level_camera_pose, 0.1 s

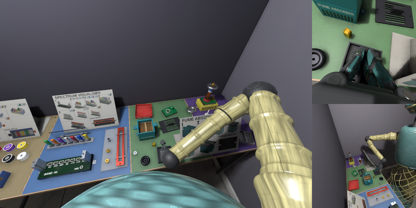R 59 798 335, -6 85 52, 99 0 11, 11. Base. Head 6 46. Camera 848, 0 72 70, 100 0 0
R515699334494585552599500511011 B500500500 E500500

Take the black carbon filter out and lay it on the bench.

R515702334494585552599500511000 E501500
